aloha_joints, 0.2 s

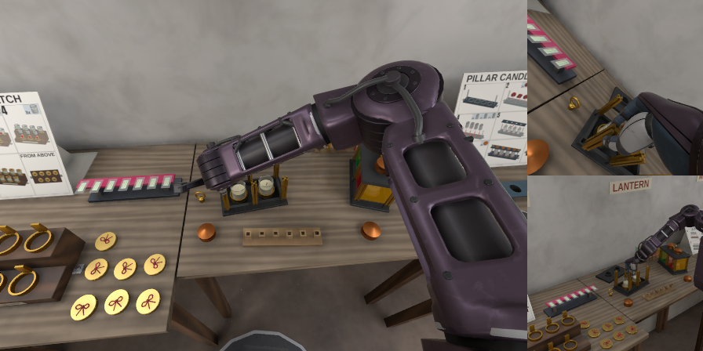R joints 101 0 -118 100 55 -63 103, 472 130 127, 0 0 -100, 97 24 0, 3, tips 13 27 105, 14 49 107, 5 37 55, -9 35 49, -18 35 45. Torso joints 673. Base. Head 4 50. Camera 129 5 590, 64 4 -76, 7 -100 0
[1.767, -0.006, -2.063, 1.753, 0.957, -1.092, 1.799, 0.03, 0.013, 0.027, 0.105, 0.014, 0.049, 0.107, 0.005, 0.037, 0.055, -0.009, 0.035, 0.049, -0.018, 0.035, 0.045, 0.673, 0.000, 0.000, 0.000, 0.069, 0.869]

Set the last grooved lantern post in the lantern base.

[1.735, -0.007, -2.048, 1.718, 0.932, -1.084, 1.763, 0.00, 0.014, 0.038, 0.102, 0.015, 0.037, 0.103, 0.005, 0.037, 0.055, -0.009, 0.035, 0.048, -0.018, 0.035, 0.044, 0.674, 0.000, 0.000, -0.001, 0.069, 0.869]
